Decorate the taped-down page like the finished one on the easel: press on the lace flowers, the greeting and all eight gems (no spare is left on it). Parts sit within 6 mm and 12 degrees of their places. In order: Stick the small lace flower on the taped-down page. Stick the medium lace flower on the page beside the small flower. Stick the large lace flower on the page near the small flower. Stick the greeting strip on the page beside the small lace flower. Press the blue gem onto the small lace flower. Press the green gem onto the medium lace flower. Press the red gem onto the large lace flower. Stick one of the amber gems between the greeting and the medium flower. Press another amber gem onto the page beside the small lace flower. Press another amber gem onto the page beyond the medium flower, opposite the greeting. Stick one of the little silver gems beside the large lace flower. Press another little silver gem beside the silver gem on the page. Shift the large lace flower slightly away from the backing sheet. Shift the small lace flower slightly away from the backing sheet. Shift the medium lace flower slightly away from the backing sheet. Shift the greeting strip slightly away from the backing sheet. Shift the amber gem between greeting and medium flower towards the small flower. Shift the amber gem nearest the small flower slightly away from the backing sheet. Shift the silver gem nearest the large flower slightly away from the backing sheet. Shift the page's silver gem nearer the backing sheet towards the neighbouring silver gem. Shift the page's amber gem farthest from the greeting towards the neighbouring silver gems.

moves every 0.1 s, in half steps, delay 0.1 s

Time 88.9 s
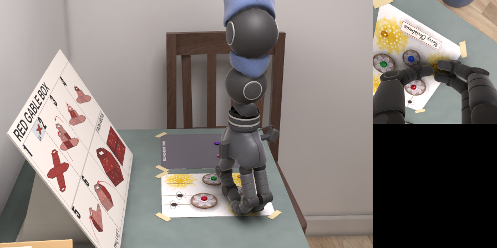C524 R525651490500600500547500411005t500485659i515514661m485510659e524489570

Rm500506501
Rt500499499m500503500
hold
R502494499
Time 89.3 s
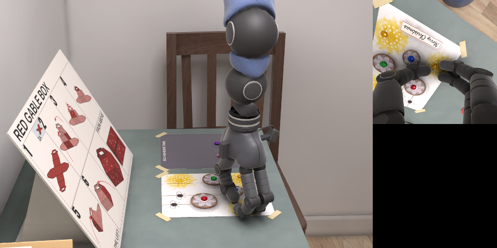C524 R525651490500600500547500411016t500480659i515519661m485518660e524489570

R502490499
R505484497
R518488489
R526494481
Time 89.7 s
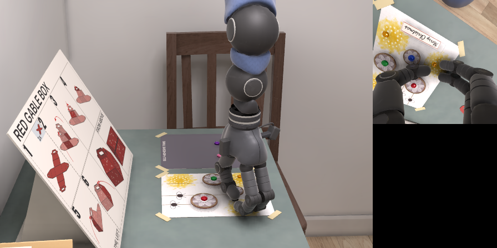C524 R525649490500600499547500411016t500479658i515519661m485518660e524488570

R521506484
R509512494
R502510501
R502502501500500500500t500500501
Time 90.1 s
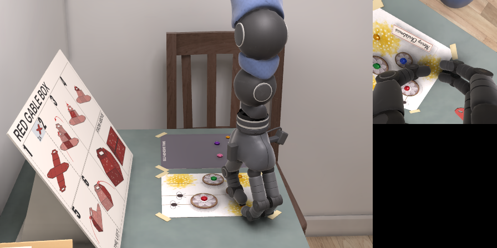C524 R528650487500600500547500411016t500480657i515519661m485518660e524488566

hold
Rt500499502
Rt500499502
R502492499t500499502
